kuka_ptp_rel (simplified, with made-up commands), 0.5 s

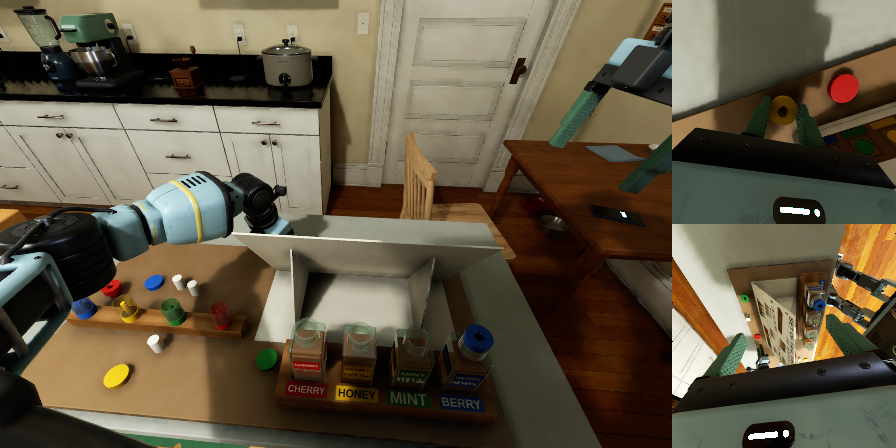R joints 135 29 -94 59 -61 104 -74, 570 -209 415, -9 24 -97, -94 -33 1, 110. L joints 94 37 -86 63 79 -64 6, 649 304 47, 23 -9 -97, -35 -94 0, 36. Torso joints 456. Base. Head 15 40. Camera 166 22 581, 74 20 -64, 26 -97 0

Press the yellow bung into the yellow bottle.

R: PTP_REL {A1 -0.16, A2 0.09, A3 -0.04, A4 0.13, A5 -0.01, A6 -0.10, A7 -0.01}
L: PTP_REL {A1 5.55, A2 2.66, A3 0.63, A4 5.65, A5 1.54, A6 -6.16, A7 2.51}
L: GRIP(23.3)
